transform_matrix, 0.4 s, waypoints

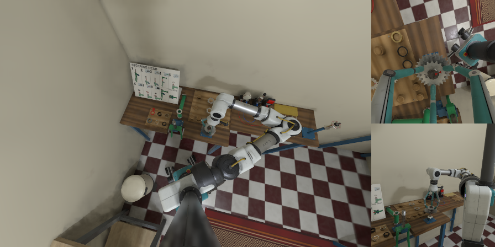R 313 -317 898, 0 0 -100, -14 99 0, 59, tips 0 -35 199, 32 18 199, -31 18 199. Base. Camera 106 -33 1783, 33 -14 -93, -41 -91 0
matrix: -0.990 -0.142 -0.002 0.313 -0.142 0.990 0.004 -0.317 0.002 0.004 -1.000 0.898; gripper: 0.059; thumb: 0.000 -0.035 0.199; index: 0.032 0.018 0.199; middle: -0.031 0.018 0.199
base: 0.000 0.000 0.000

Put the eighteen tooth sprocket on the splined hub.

matrix: -0.989 -0.147 0.003 0.313 -0.147 0.989 0.002 -0.316 -0.004 0.002 -1.000 0.888; gripper: 0.044; thumb: 0.000 -0.028 0.198; index: 0.022 0.013 0.197; middle: -0.021 0.012 0.197
